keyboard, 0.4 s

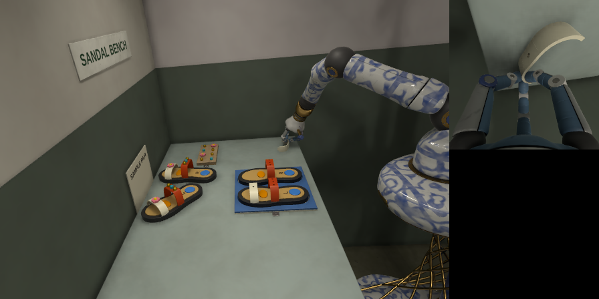R 250 613 1301, -29 87 39, -85 -42 31, 3, tips 0 -11 144, 8 4 144, -7 3 143. Base. Camera 638, -4 44 90, 100 9 0

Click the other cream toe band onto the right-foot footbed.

> r27 s26 q1 l5 x3 index -2 0 -1 middle 1 1 1
